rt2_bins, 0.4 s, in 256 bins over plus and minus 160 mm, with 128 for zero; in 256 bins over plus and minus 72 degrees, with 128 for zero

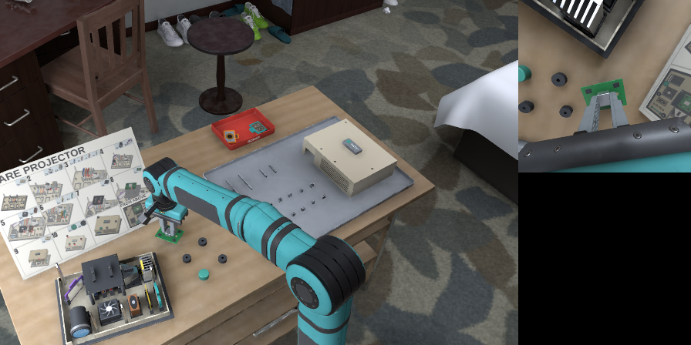R 645 -127 53, 0 0 -100, 98 21 0, 19. Camera -11 498 1216, 35 -60 -72, -83 -55 6

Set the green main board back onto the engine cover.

0 138 186 157 127 128 153 235
